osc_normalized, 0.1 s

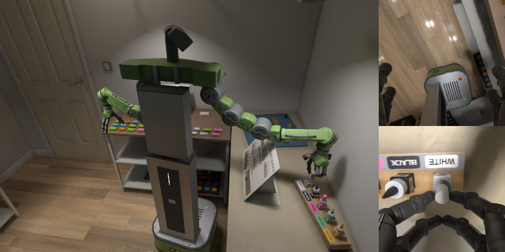R 39 -783 127, -1 0 -100, 93 36 -1, 17, tips 18 -16 146, 18 17 146, -18 7 143, -18 -8 144. L 77 542 187, 0 0 -100, 96 -30 0, 126, tips 18 74 147, 18 -74 147, -18 -74 147, -18 74 147. Base. Camera -1045 -508 1061, 78 32 -54, 34 -94 -5

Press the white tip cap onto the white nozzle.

[0.000, 0.003, 0.003, 0.000, 0.000, 0.000, 0.58, 0.000, -0.009, 0.007, 0.000, 0.011, 0.006, 0.000, 0.022, 0.007, 0.000, -0.027, 0.007, 0.000, 0.002, -0.001, 0.000, 0.000, 0.000, -1.00, 0.000, 0.000, 0.000, 0.000, 0.000, 0.000, 0.000, 0.000, 0.000, 0.000, 0.000, 0.000, 0.000, 0.000, 0.000]
